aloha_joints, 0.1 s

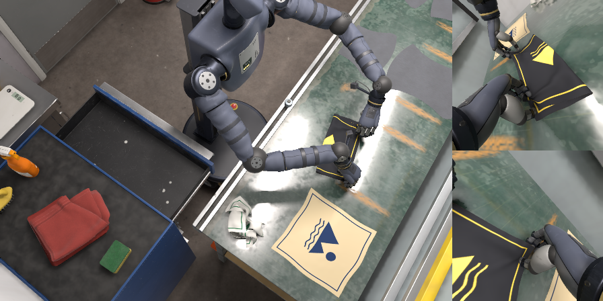R joints 58 16 -65 67 40 -68 38, 647 -69 25, -17 -2 -99, 97 16 -17, 22, tips 16 28 124, 21 65 125, 4 65 125, -12 65 122, -28 67 109. L joints 56 35 -66 70 92 -58 -56, 601 159 22, 4 1 -100, -25 97 0, 28, tips 15 -26 124, 21 -68 125, 4 -68 125, -12 -69 121, -28 -71 109. Torso joints 709. Base. Camera 573 -770 1581, -23 31 -92, 82 57 -2
[0.983, 0.614, -1.147, 1.215, 1.610, -1.013, -0.976, 0.29, 0.015, -0.026, 0.124, 0.021, -0.068, 0.125, 0.004, -0.068, 0.125, -0.012, -0.069, 0.121, -0.028, -0.071, 0.109, 1.006, 0.282, -1.135, 1.174, 0.694, -1.191, 0.664, 0.22, 0.016, 0.028, 0.124, 0.021, 0.065, 0.125, 0.004, 0.065, 0.125, -0.012, 0.065, 0.122, -0.028, 0.067, 0.109, 0.709, 0.000, 0.000, 0.000]

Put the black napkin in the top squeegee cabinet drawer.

[0.982, 0.621, -1.138, 1.200, 1.628, -1.034, -1.003, 0.37, 0.015, -0.021, 0.124, 0.021, -0.072, 0.125, 0.004, -0.073, 0.125, -0.012, -0.073, 0.121, -0.028, -0.075, 0.109, 1.008, 0.282, -1.133, 1.170, 0.689, -1.183, 0.663, 0.33, 0.015, 0.024, 0.124, 0.021, 0.069, 0.125, 0.004, 0.069, 0.125, -0.012, 0.070, 0.122, -0.028, 0.072, 0.109, 0.709, 0.000, 0.000, 0.000]
